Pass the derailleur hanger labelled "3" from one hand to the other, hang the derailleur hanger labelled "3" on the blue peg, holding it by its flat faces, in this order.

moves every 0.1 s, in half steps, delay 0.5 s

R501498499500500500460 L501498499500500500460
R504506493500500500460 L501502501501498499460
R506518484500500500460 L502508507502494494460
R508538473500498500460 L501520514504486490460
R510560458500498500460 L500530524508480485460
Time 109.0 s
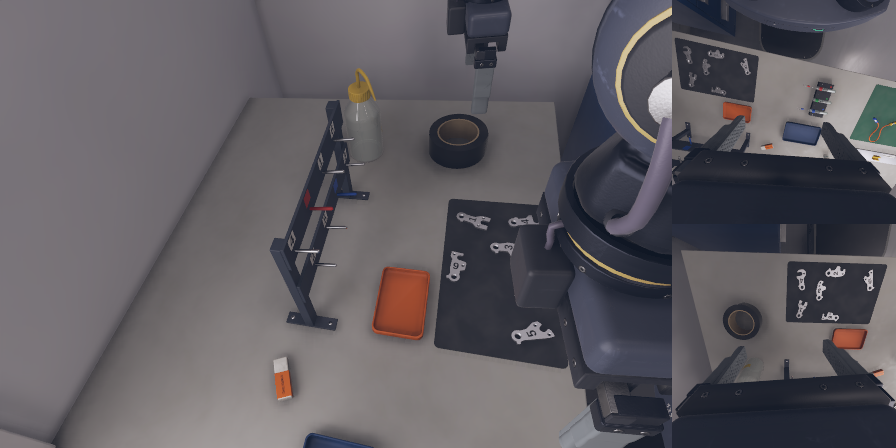C551 R537597386500600500488500401110e602520346 L529578280500600500488500401110e577516219

R514574448500498500463 L499534531510476482460
R517578445 L501536533510474480468
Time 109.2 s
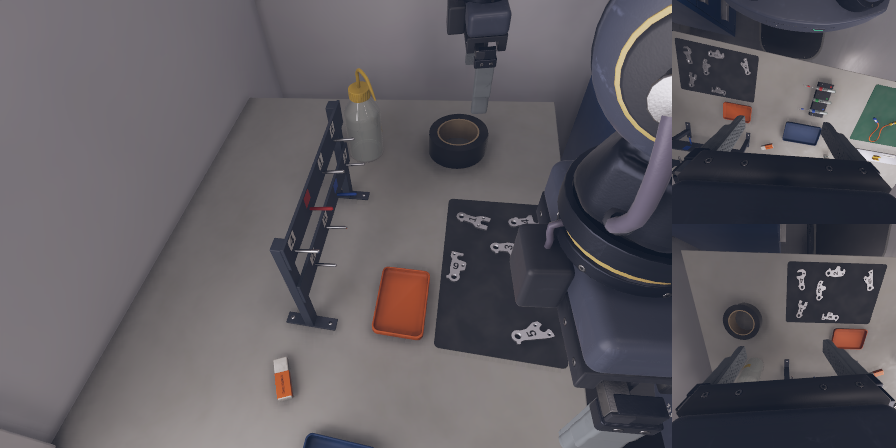C551 R537597386500600500488500401104e602520346 L529578281501600500489500401102e577516219

R515576447501498501500 L501536533510476480500
R515578447 L501538535510476480500
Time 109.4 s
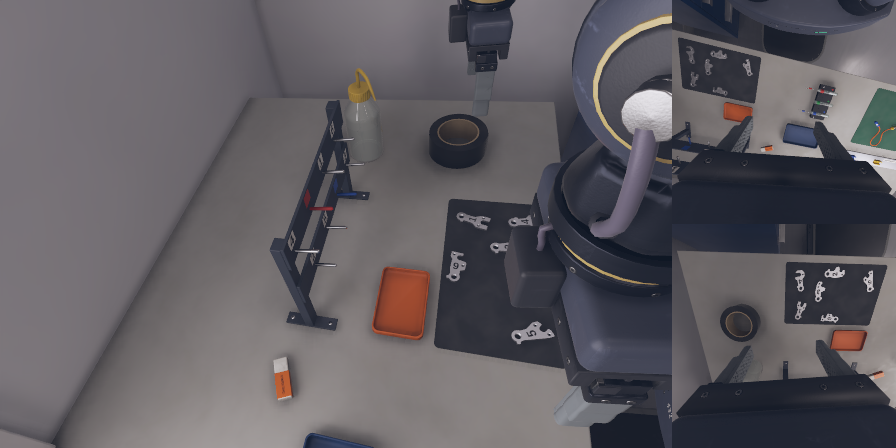C551 R538601384500600500489500401076e602519345 L529580282504600501493502400073e576516221

R517580445500498500500 L501538535510474480500
R517580445500498500500 L499536534510474480500
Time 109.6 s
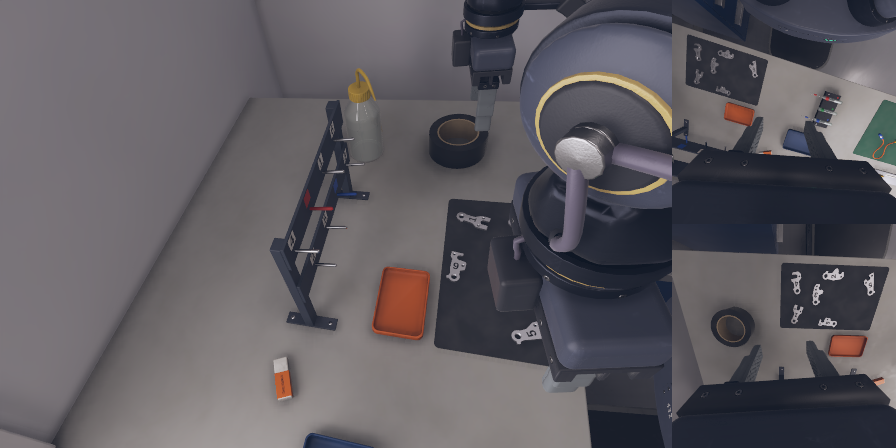C551 R539608380500600500489500401056e602519345 L528583285509600505500505400051e574517222

R515576447 L499534534509476481500
R515576447500498500500 L499534534509476481500
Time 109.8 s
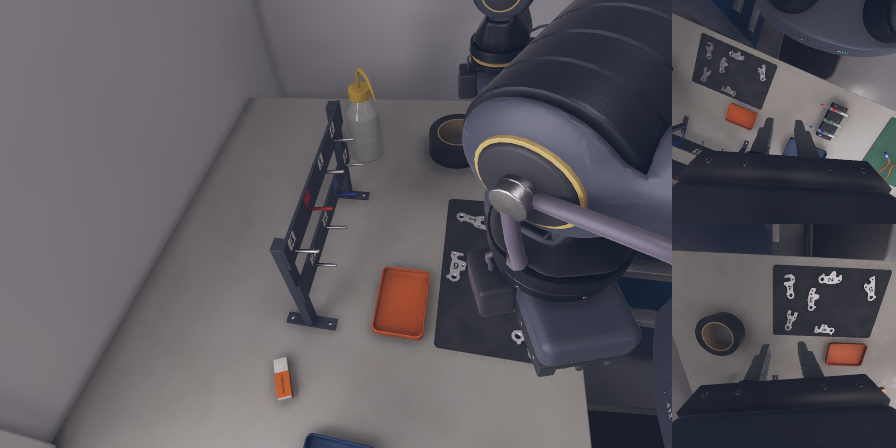C551 R541618373500600500490500401039e602519345 L528588290517598510512508401026e570519226

R513564455 L499528528509478484500
R508542470 L500520518506484490500
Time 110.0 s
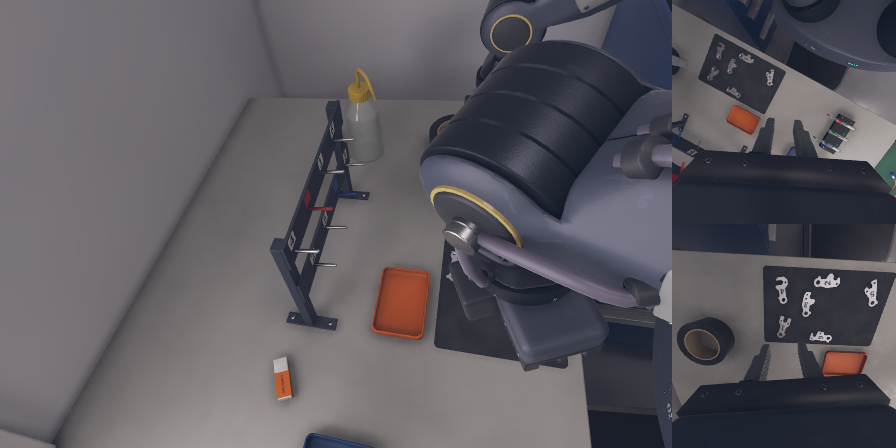C551 R542625369500600500490500400039e601519345 L528591293522596514520510402026e568520227

R506520484 L502508510502492494500
R504506493 L503502503
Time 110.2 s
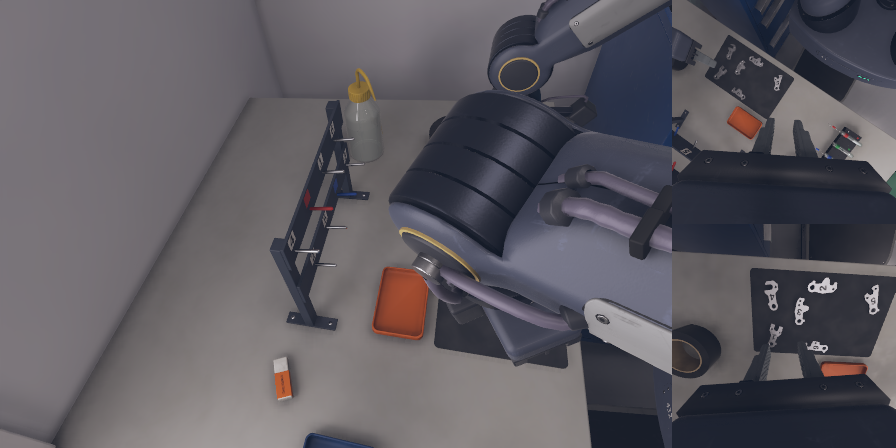C551 R544634363500600500491500400039e598520346 L527595296528594520530511405026e565522229

hold
hold
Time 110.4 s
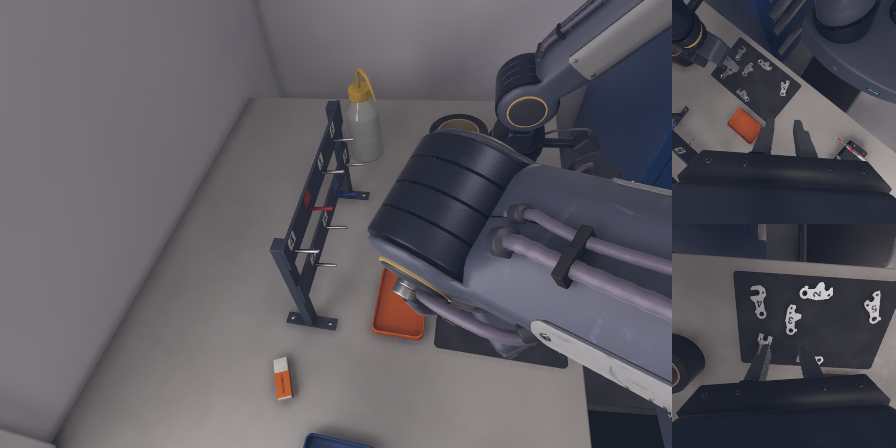C551 R545642358501600500492500400039e594521346 L527599300532591525539512409026e562524231

hold
hold
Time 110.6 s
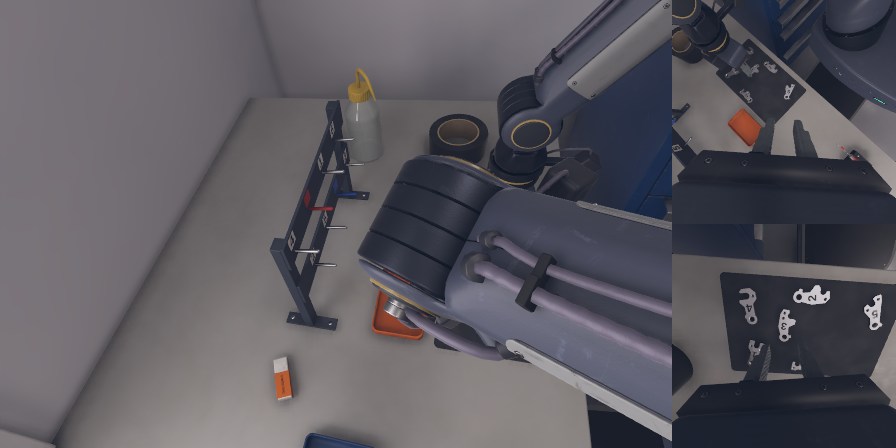C551 R546646355500600500492500400039e589523347 L527601302534590529544512411026e560525232

L501498496
R503498497 L502498494
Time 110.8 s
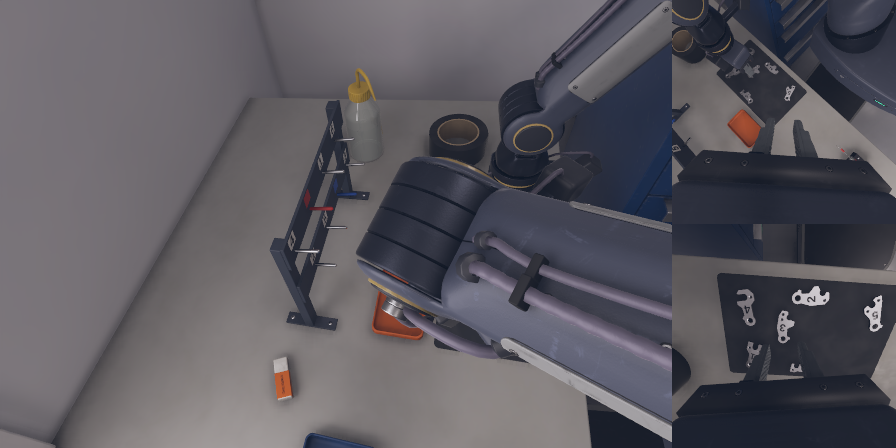C551 R546647355500600500492500400039e589523347 L527601303534589529544512411026e560525232

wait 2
R501500499 L501498499
R501514499
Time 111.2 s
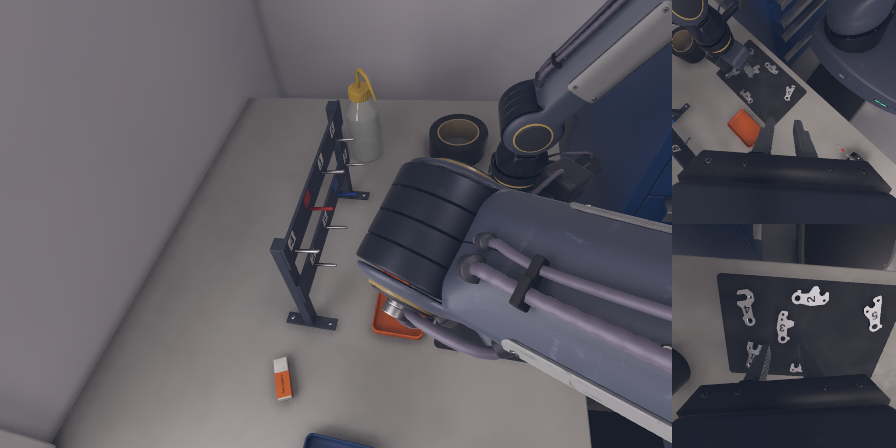C551 R546647355500600500492500400039e589523347 L527601303534589529544512411026e560525232

R503530500
R501538501
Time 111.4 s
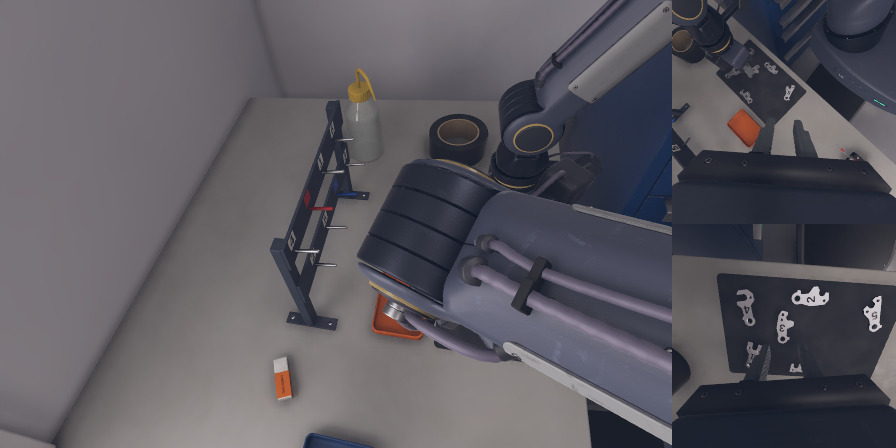C551 R546646355500600500492500400039e589523347 L527601302534589529544512411026e560525232

R500540500
R500534500
R501524499
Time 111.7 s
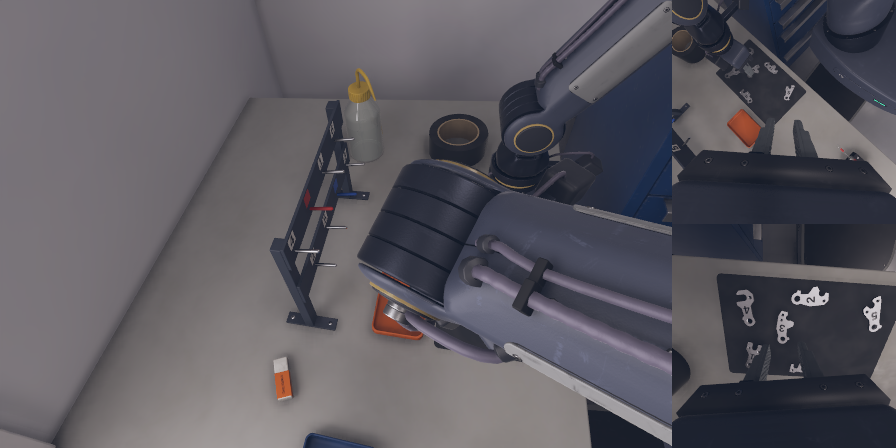C551 R546647355500600500492500400039e589523347 L527601302534589529544512411026e560525232

hold
R503502497
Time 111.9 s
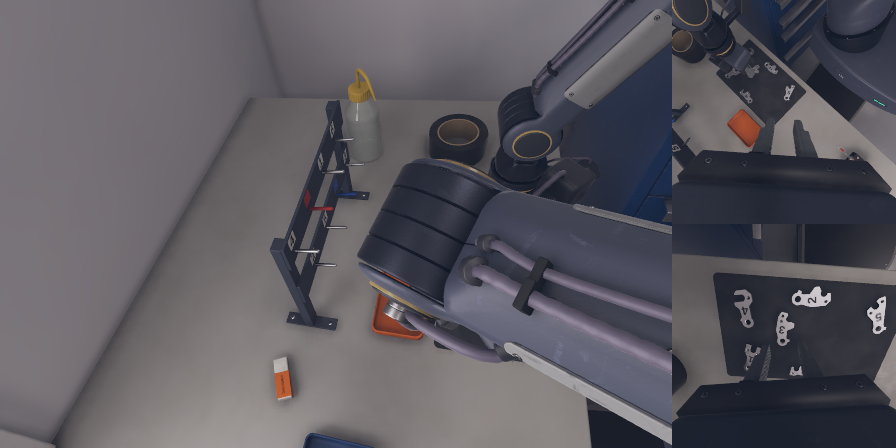C551 R546651355500600500492500400039e584525348 L527601302534589529544512411026e560525232

R501498499500502503461
hold
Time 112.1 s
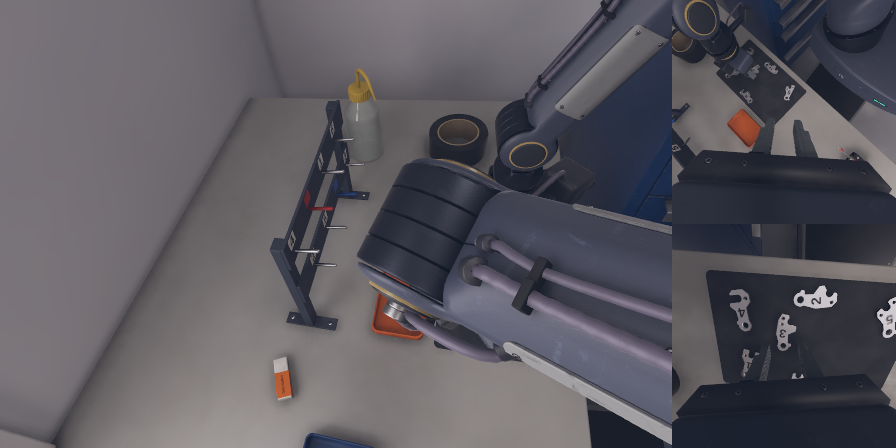C551 R546656355501600500492500400039e580527349 L527601302534589529544512411026e560525232

R501498499500500500500
hold
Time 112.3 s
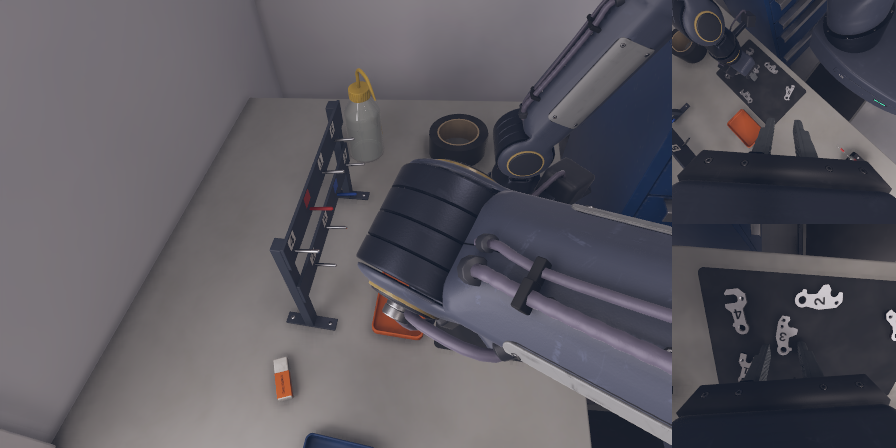C551 R546658355500600500492500400039e579528349 L527601302534589529544512411026e560525232

hold
hold
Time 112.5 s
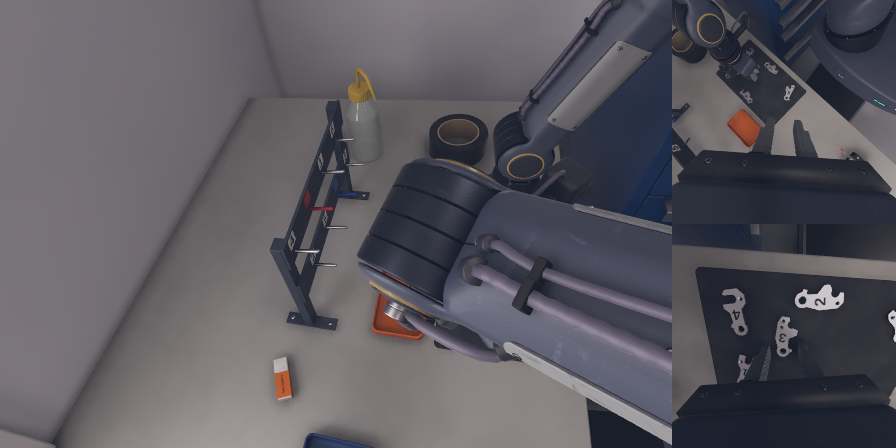C551 R546658355500600500492500400039e579528349 L527601302534589529544512411026e560525232

hold
hold
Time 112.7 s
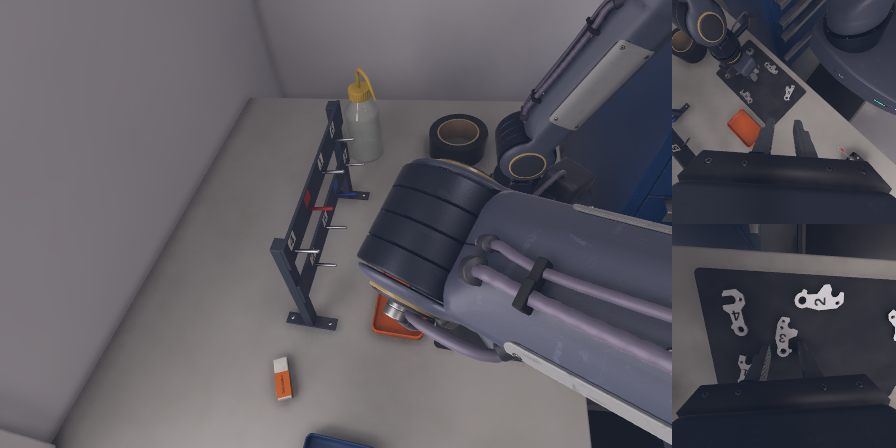C551 R546658355499600500491500400025e579528349 L527601302534589529544512411026e560525232

R501484499 L501498501503498497500
R499470499 L502500507504494496500
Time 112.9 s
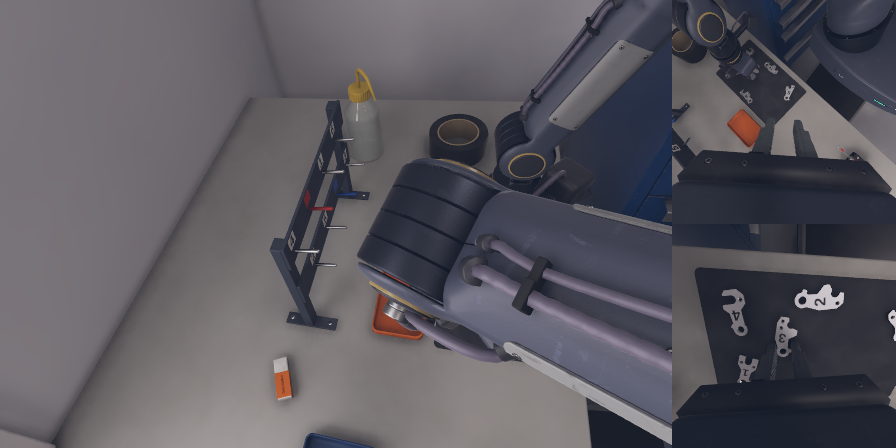C551 R546658355500600500491500400020e579528349 L527601302534589529544512411026e560525232

R496460499500502503500 L501502514506486490500
R492458501498506506500 L500504524507478483500
R485460502492510512500 L498506530509474478500
R479464503490514518500 L498504533511472478500
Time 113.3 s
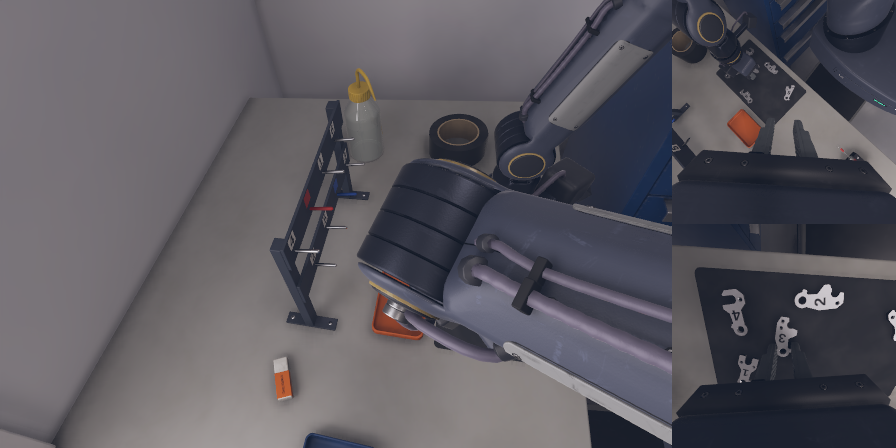C551 R546658355500600500491500400020e579528349 L527601302534589529544512411026e560525232

R476466503489516522500 L498504533511472478500
R475466504490516523500 L498504533511472478500
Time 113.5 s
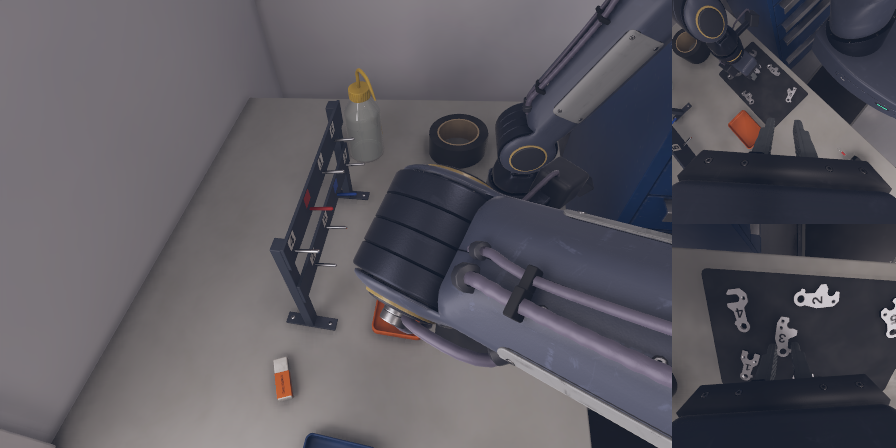C551 R545653355499600500491500400020e584525348 L527601304536587533549512414026e559526232

R473464506490516523500 L496504534511470478500
R475464504489516522500 L498504533511472478500
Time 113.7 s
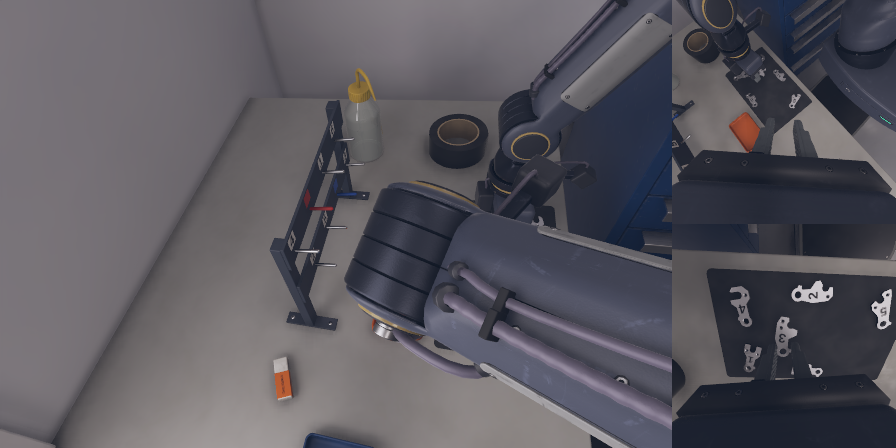C551 R544649355497600499489498401020e586524348 L527602307539584537556511418026e558526232

R475466504489516522500 L496504531510472477500
R473464506489516522500 L495504533510472477500
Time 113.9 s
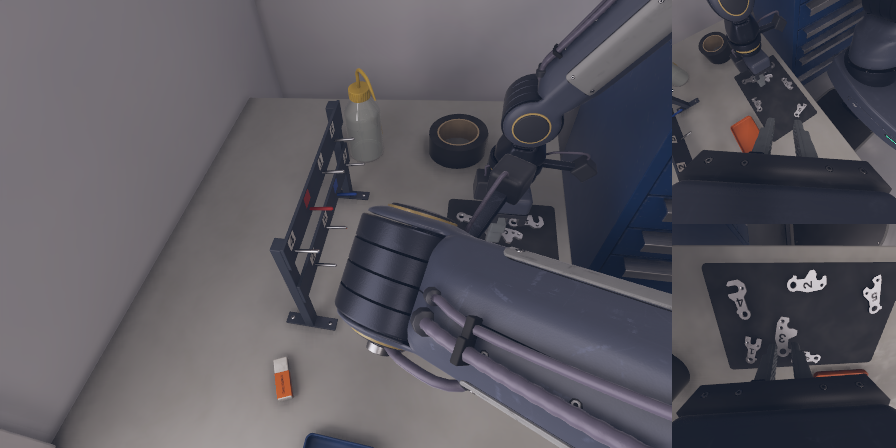C551 R541645356487599494482491402020e593523349 L526603311542578547567508426026e554528233

R473464506489514522500 L495504533510472480500
R475464504489514522500 L496504531510472480500
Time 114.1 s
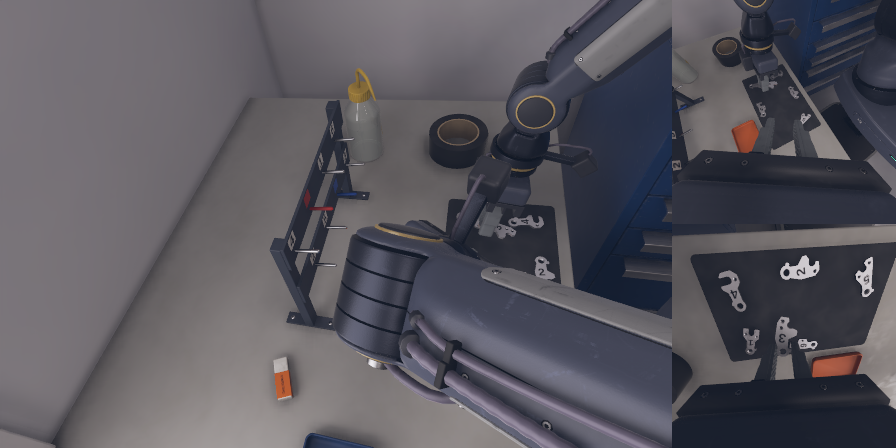C551 R538641357478597491477486404020e597522349 L526603315542572555576505435026e552530233

R475464504489516522500 L496504531511472478500
R473464506489516522500 L493504532511472478500
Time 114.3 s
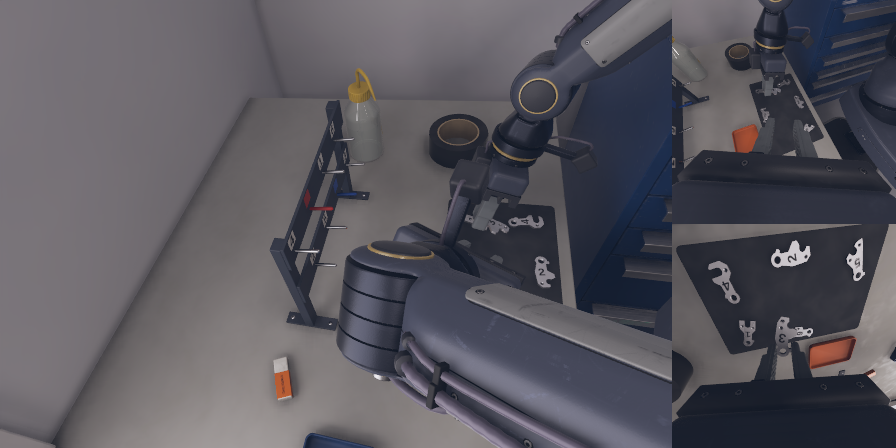C551 R535638357470595488472480406020e601521349 L525604319542566562582501443026e551531233

R475462507490516523500 L493504532511472478500
R476462506489516522500 L493502532511472478500
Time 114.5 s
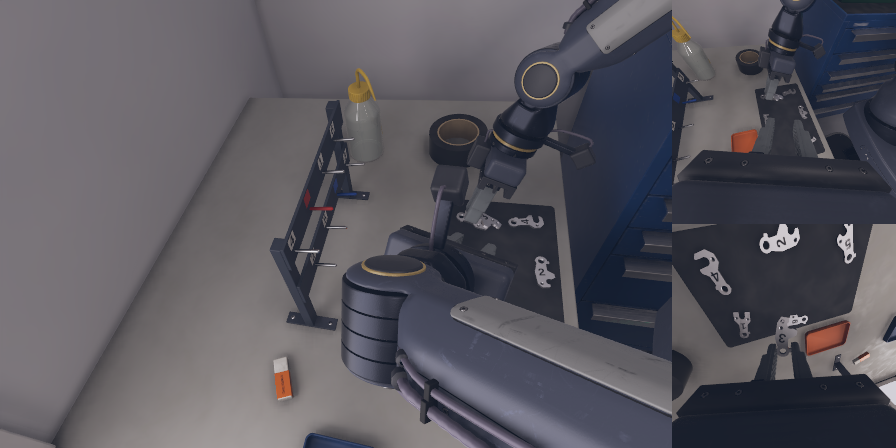C551 R532634358462591486469473409020e603521349 L524605323541561568587496452026e549532233

R476464506489516522500 L493504529511472478500
R475462507489516522500 L492506530509472478500
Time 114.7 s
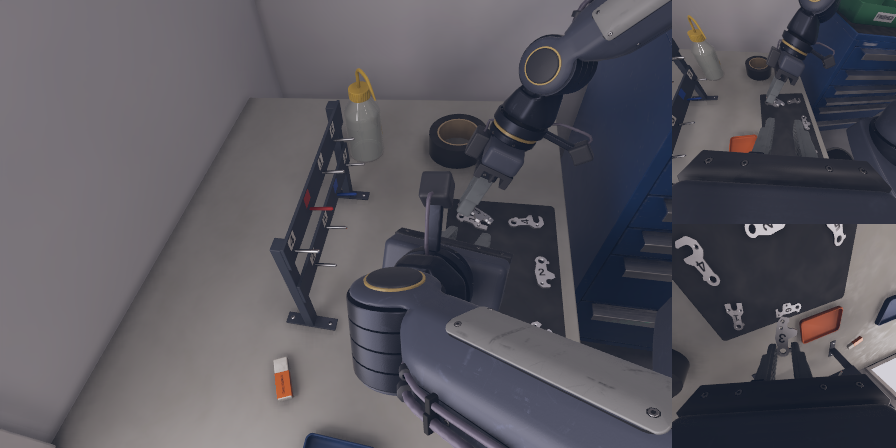C551 R529630359454587484466466412020e606521349 L524605327538554575591490461026e547534233

R475462507489516522500 L492504530509472478500
R475460507490516523500 L492502530511472478500e486516504
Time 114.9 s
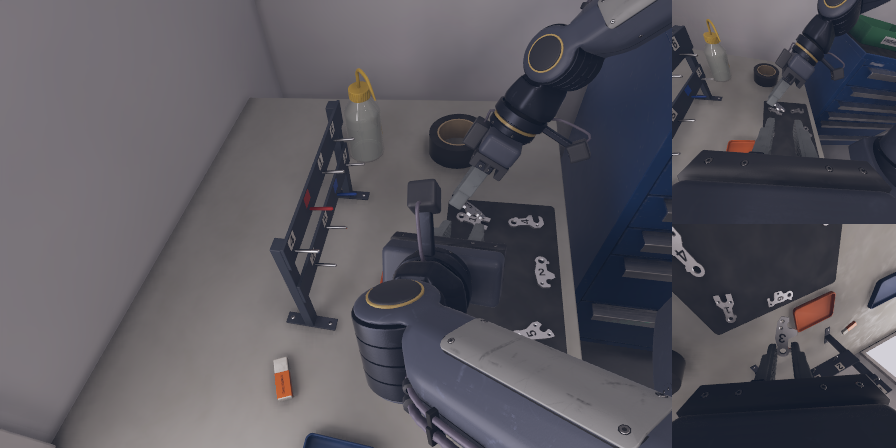C551 R526626360446583484464460416020e607520348 L523606330534548581594484470026e546535233

R476462508490516523500 L492504530511472478500
R478462507489516522500 L490504529510472480500
